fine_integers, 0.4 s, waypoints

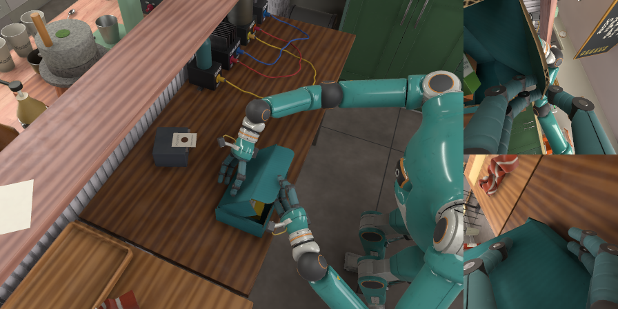R 652 143 899, 20 70 -69, 48 -68 -55, 81, tips 0 -51 146, 12 48 147, -12 48 147. L 505 149 978, 50 -85 17, -28 3 96, 0, tips 0 7 145, 12 -11 147, -12 -4 145. Base. Camera 500 705 1808, 15 -59 -79, -97 -25 0
65228,14297,89873,-23240,-5076,-4814,8141,0,-5059,14555,1152,4794,14706,-1152,4791,14673,50548,14946,97849,14079,2216,6316,0,0,726,14537,1151,-1090,14658,-1152,-448,14480,0,0,0

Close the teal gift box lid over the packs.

64635,14273,89164,-23325,-5293,-4784,7993,0,-4880,14569,1152,4807,14709,-1151,4816,14688,51250,15000,94955,13514,1259,7213,0,0,-1740,13021,1151,1410,13451,-1151,710,13916,-4,4,1
